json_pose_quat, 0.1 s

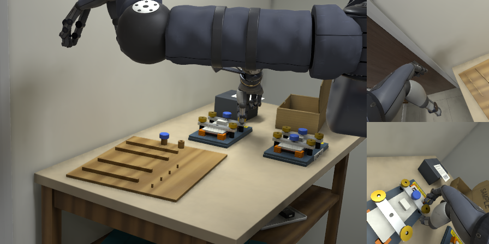R 419 -633 61, 0 0 -100, 18 -98 0, 38, tips 15 20 125, 24 73 125, 7 73 125, -10 40 66, -21 39 59. L 611 -4 357, 0 0 -100, -100 0 0, 96, tips 15 12 123, 21 -106 124, 4 -106 125, -13 -107 122, -28 -104 102. Base. Camera 72 1142 578, 28 -92 -29, -95 -30 6
{"right": {"position": [0.419, -0.633, 0.061], "rotation": [0.002, -0.996, -0.092, -0.001], "gripper": 0.038, "thumb": [0.015, 0.020, 0.125], "index": [0.024, 0.073, 0.125], "middle": [0.007, 0.073, 0.125], "ring": [-0.010, 0.040, 0.066], "little": [-0.021, 0.039, 0.059]}, "left": {"position": [0.611, -0.004, 0.357], "rotation": [0.000, 0.707, -0.707, 0.000], "gripper": 0.096, "thumb": [0.015, 0.012, 0.123], "index": [0.021, -0.106, 0.124], "middle": [0.004, -0.106, 0.125], "ring": [-0.013, -0.107, 0.122], "little": [-0.028, -0.104, 0.102]}, "base": [0.000, 0.000, 0.000]}

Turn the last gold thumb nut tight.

{"right": {"position": [0.416, -0.634, 0.062], "rotation": [-0.026, -0.995, -0.092, 0.001], "thumb": [0.015, 0.021, 0.125]}, "left": {"position": [0.611, -0.003, 0.357]}, "base": [0.000, 0.000, 0.001]}
